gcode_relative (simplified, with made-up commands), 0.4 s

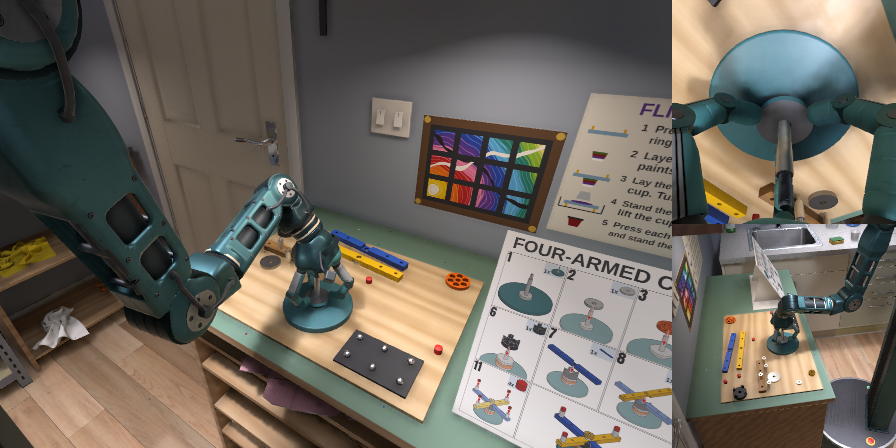R 420 126 38, -1 0 -100, -67 74 0, 45, tips 0 -30 137, 27 16 137, -27 15 137. Base. Camera 115 -361 547, 51 70 -50, 80 -59 -1

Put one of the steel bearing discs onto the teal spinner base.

G91 G1 X-0.2 Y-0.1 Z-0.8 A0.0 B0.0 C0.0 S42.4
M100 (thumb) 0.0 -5.5 2.3
M100 (index) 6.1 3.8 3.2
M100 (middle) -5.7 4.3 2.9
